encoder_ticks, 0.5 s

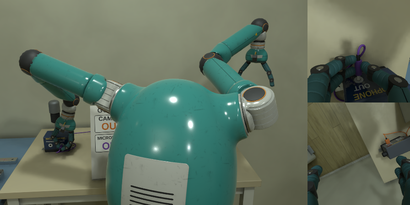R joints 126 -13 92 77 -95 -115 -130, 529 -202 343, 0 0 -100, 0 100 0, 126, tips 0 -75 146, 12 74 147, -12 74 147. L joints 73 120 -102 115 81 -56 -53, 217 610 47, -12 26 -96, -33 90 28, 6, tips 0 11 145, 12 -12 146, -12 -12 146. Torso joints 463. Base. Camera -878 -247 687, 89 33 -31, 34 -94 -1
3483,1896,3100,2929,970,743,566,126,0,-75,146,12,74,147,-12,74,147,2873,3411,886,3358,2972,1416,1449,6,0,11,145,12,-12,146,-12,-12,146,463,0,0,2048

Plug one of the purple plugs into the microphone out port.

3482,1897,3101,2922,971,744,571,126,0,-75,146,12,74,147,-12,74,147,2877,3388,894,3322,2988,1412,1433,0,0,-14,130,12,9,136,-12,9,136,463,0,0,2048
